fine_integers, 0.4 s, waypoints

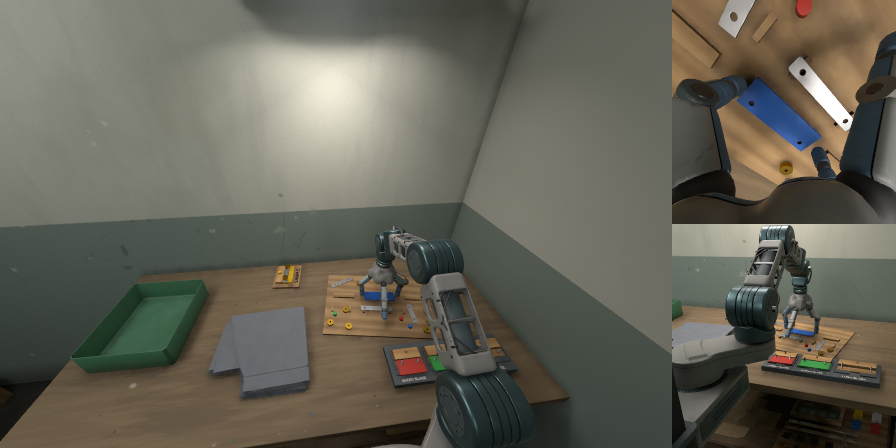R 649 -105 41, -1 0 -100, 15 99 0, 123, tips 0 -72 157, 124 0 138, 0 71 157, -124 0 138. Base. Camera 29 152 772, 85 -10 -52, -12 -99 0
64871,-10533,4122,-2436,-31270,-22,12342,0,-7154,15725,12390,0,13825,0,7088,15720,-12387,0,13790,0,0,0

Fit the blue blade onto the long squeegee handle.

64902,-10546,3548,-2442,-31288,-23,12125,0,-6852,15727,12448,0,13843,0,6792,15716,-12352,0,13816,-2,0,-3
